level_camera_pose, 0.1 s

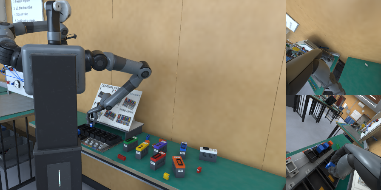R -343 595 1499, -5 100 -1, -95 -4 30, 8, tips 17 33 123, 24 58 124, 6 57 124, -14 42 56. L -582 143 1687, 0 100 0, 33 0 -94, 96, tips 17 13 122, 29 -106 123, 6 -107 125, -18 -107 121. Base. Camera 694, 1 24 97, 100 -4 0
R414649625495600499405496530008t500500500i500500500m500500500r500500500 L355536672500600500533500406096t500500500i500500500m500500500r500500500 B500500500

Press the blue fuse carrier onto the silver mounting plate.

R414649625495600500405496530000t504533485i499483492m500483491r500500501 B471502429
